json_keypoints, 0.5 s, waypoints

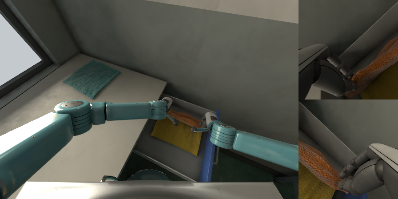R 400 -286 727, 7 -3 -100, 91 -42 8, 1, tips 15 35 125, 22 51 126, 5 51 125. L 487 -94 727, 7 -3 -100, -91 41 -8, 1, tips 13 -35 125, 18 -50 125, 3 -51 125. Base. Head 0 55. Camera 159 0 1305, 57 0 -82, 0 -100 0
{"right": {"points": [391.2, -282.5, 846.9, 390.0, -281.3, 726.4, 409.3, -290.1, 728.0], "thumb": [15.3, 34.8, 124.7], "index": [22.4, 51.3, 125.7], "middle": [4.9, 50.8, 125.4]}, "left": {"points": [478.9, -90.7, 847.1, 477.9, -89.9, 726.7, 496.8, -98.5, 728.3], "thumb": [12.5, -34.9, 124.8], "index": [17.8, -50.3, 125.3], "middle": [3.3, -51.3, 125.5]}, "base": [0.0, 0.0, 0.000], "head": [0.001, 0.959]}

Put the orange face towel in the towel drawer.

{"right": {"points": [343.3, -260.5, 812.4, 333.8, -255.9, 692.4, 351.9, -264.3, 692.4], "thumb": [17.1, 55.9, 116.9], "index": [19.9, 37.6, 119.5], "middle": [4.5, 44.2, 121.9]}, "left": {"points": [431.8, -69.3, 813.7, 422.1, -64.2, 693.7, 440.3, -72.5, 693.6], "thumb": [17.1, -57.7, 116.5], "index": [19.6, -37.2, 119.6], "middle": [4.3, -43.7, 121.6]}, "base": [-0.1, -0.1, 0.000], "head": [0.003, 0.957]}
